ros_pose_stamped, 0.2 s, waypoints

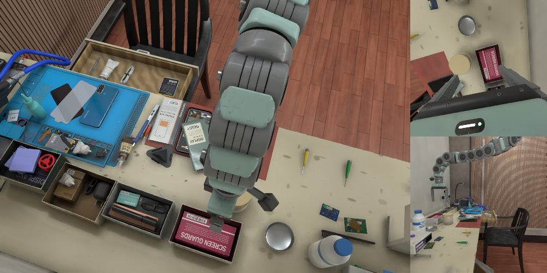R 192 -622 264, 0 0 -100, -4 -100 0, 110. Camera 206 -809 966, -14 43 -89, 95 31 0
pose: {position: {x: 0.1917, y: -0.6219, z: 0.2639}, orientation: {x: 1.000, y: -0.020, z: 0.002, w: 0.000}}
gripper: {position: 0.1100}

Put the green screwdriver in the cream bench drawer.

pose: {position: {x: 0.2234, y: -0.5940, z: 0.2619}, orientation: {x: 0.996, y: -0.090, z: 0.002, w: 0.001}}
gripper: {position: 0.0700}
